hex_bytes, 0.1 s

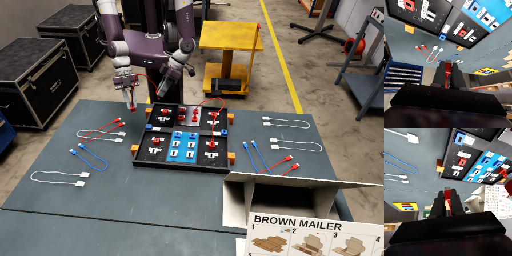R -245 613 777, 19 83 -52, 94 0 35, 17. L -133 594 842, -51 81 -28, 26 -16 -95, 17. Base. Camera 837, 0 69 72, 100 0 0

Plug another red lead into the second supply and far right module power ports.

71882E88B7517156C7FFF82E7D377B850784872FFF800800800
